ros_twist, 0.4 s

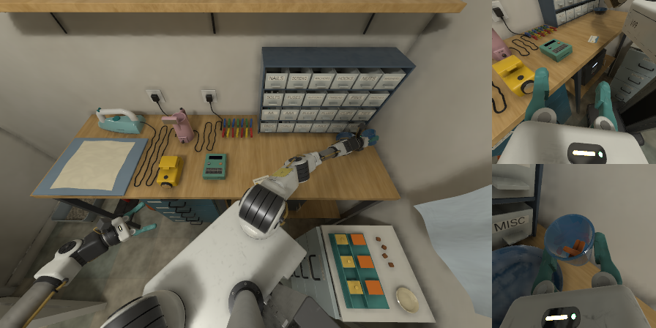R -47 -906 102, -31 -94 -13, -77 17 61, 54. L 346 85 163, -6 -96 -26, -95 14 -30, 72. Camera -10 -51 745, 39 -38 -84, -70 -71 0

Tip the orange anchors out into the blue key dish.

right_twist: {linear: {x: 0.000, y: 0.000, z: -0.017}, angular: {x: 0.00, y: 0.00, z: 0.00}}
right_gripper: {position: 0.050}
left_twist: {linear: {x: -0.001, y: 0.000, z: -0.017}, angular: {x: 0.00, y: 0.00, z: 0.00}}
left_gripper: {position: 0.072}
